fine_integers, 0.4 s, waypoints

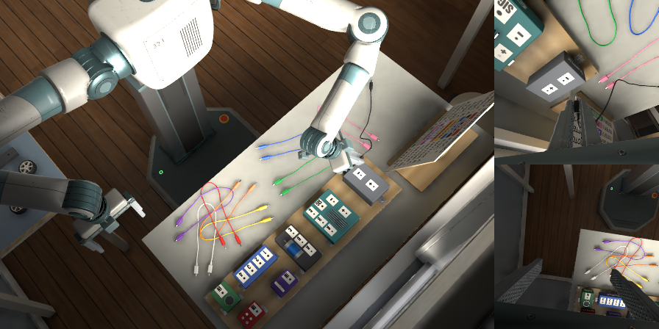R 395 -457 353, 0 0 -100, 0 100 0, 128. L 652 221 146, 28 51 -82, -87 49 1, 11. Base. Camera 937 -375 1589, -33 21 -92, 68 73 -7
39474,-45656,35315,11,-31394,-29,12800,65227,22059,14647,-12936,22329,4229,1095,0,0,0

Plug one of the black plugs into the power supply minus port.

39428,-45562,35350,11,-31394,-18,12800,67372,20824,10376,-12813,22284,4152,0,12,-22,-4
